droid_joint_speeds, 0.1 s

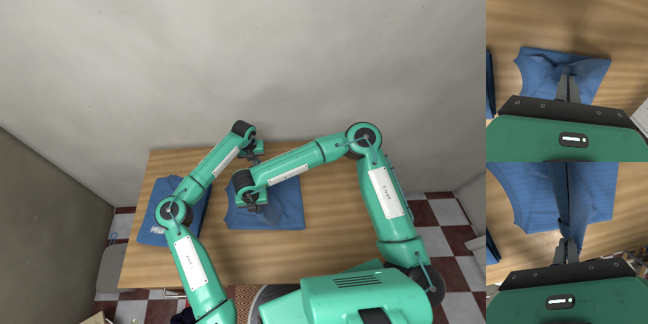R joints 113 7 -102 100 -66 87 106, 459 52 184, -6 -15 -99, -30 -94 16, 4. L joints 97 13 -88 71 -78 89 40, 664 -15 183, -5 -15 -99, -31 -94 16, 3. Torso joints 547. Base. Camera 130 149 1049, 53 -11 -84, -32 -94 -8

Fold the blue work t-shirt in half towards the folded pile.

[-0.19, -0.41, -0.07, -0.49, -0.10, -0.04, -0.07, 0.98, -0.16, 0.30, -0.01, 0.02, -0.05, -0.09, -0.32, 0.99, 0.000, 0.000, 0.000, 0.00]
